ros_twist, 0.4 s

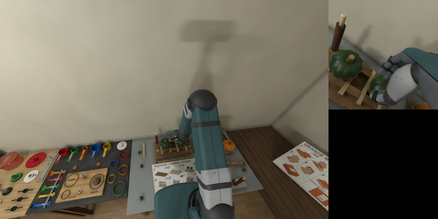R 513 31 223, -9 2 -100, 100 0 -9, 39, tips 15 20 124, 24 74 126, 6 74 125. Base. Camera 23 167 1033, 73 -6 -68, -8 -100 0

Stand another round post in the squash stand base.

twist: {linear: {x: -0.087, y: -0.219, z: -0.006}, angular: {x: -0.01, y: 0.03, z: -0.47}}
gripper: {position: 0.041}
thumb: {thumb_x: 0.000, thumb_y: 0.000, thumb_z: 0.000}
index: {index_x: 0.000, index_y: 0.000, index_z: 0.000}
middle: {middle_x: 0.000, middle_y: 0.002, middle_z: 0.000}
cmd_vel: {linear: {x: 0.000, y: 0.000}, angular: {z: 0.000}}
